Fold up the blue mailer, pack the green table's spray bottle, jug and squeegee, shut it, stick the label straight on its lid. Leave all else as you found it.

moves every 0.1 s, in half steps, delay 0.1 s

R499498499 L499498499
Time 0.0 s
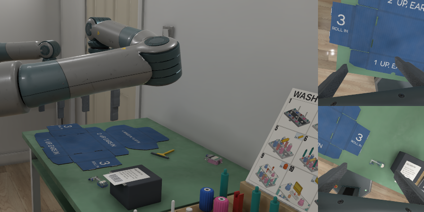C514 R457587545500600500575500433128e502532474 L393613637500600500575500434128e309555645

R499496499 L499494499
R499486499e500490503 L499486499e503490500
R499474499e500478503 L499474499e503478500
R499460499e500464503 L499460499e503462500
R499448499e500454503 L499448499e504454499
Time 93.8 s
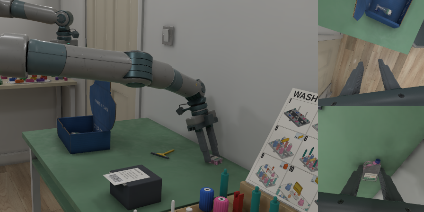C514 R557637588530593480568493573043e484547538 L396584689500600500445500416040e311505686

hold
hold
R497452498
R497408498e506444490
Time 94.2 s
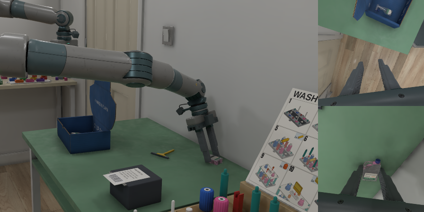C514 R557637587530593480568493573043e484547538 L396584689500600500445500416040e311505686

R494368498501494498500
R483360496500488500500
R456374491500480500500
R430394484499472502500
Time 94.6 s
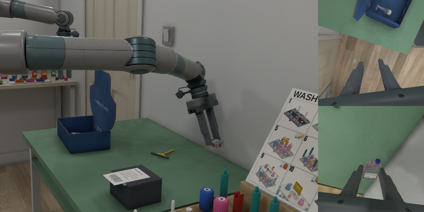C514 R556618587532593482565493576043e487536533 L396584689500600500445500416040e311505686

R401428477499468502500
R380458473499466502500e507460400
R367480470499464502500e504476408
R363494469499464502500e501482417
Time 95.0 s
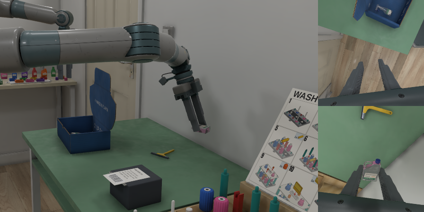C514 R541606584535593487550493586043e489525516 L396584689500600500445500416040e311506686

R360500470499464502500
R360502470499466502500
R360500470499466502500
R360500470499466502500
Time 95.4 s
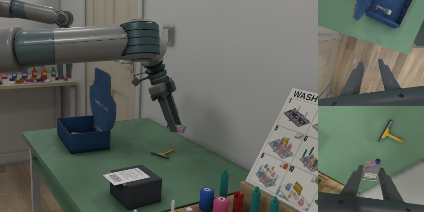C514 R518606579537593495532493595043e489523501 L396584689500600500445500416040e311506686

R360500470499464502500
R360500470499464502500e497500465
R359500472499464502500e497498479
R359502472499464502500e499496483
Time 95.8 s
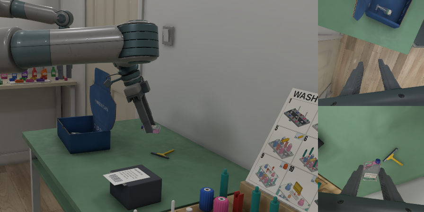C514 R496606574538593502512493599043e488523493 L396584689500600500445500416040e311506686

R359502472498464503500
R360502470497464505500
R365502478492468512500
R369502490485470519500
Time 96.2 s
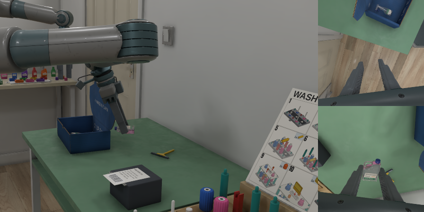C514 R473606570536593509492494599043e488523491 L396584689500600500445500416040e311506686

R374502522484470518500
R384502554487466513500e503474628
R401500588498464503500
R420500610509462494500
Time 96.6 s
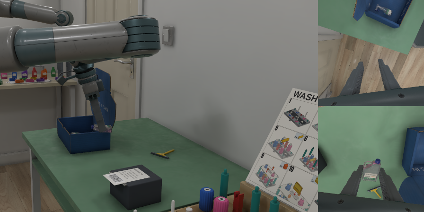C514 R454606574527596507474500597043e488521503 L396584689500600500445500416040e311506686

R434498622515466491500
R441498626518472490500
R444498628
R446498629508492495500
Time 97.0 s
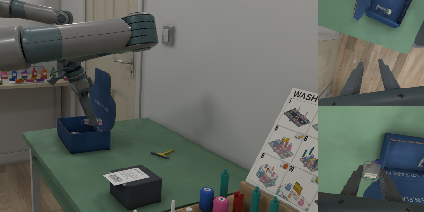C514 R443606594529594519457495590043e486519527 L396584689500600500445500416040e311506686

R446498632e455498637
R446502629e450500630
R447518623e451514618
R452538612e451530606
